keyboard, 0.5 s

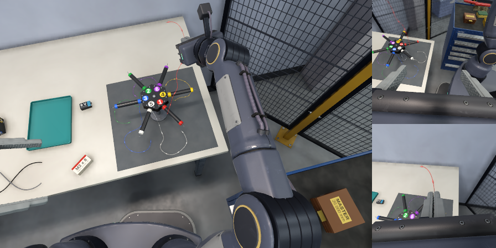R 0 492 465, -38 56 74, 89 0 46, 1. L -297 442 87, 73 63 26, 33 1 -94, 110. Camera 1698, 0 92 39, 100 0 0

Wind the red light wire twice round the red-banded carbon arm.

R> d75 f83 w31 k1 e5 z2
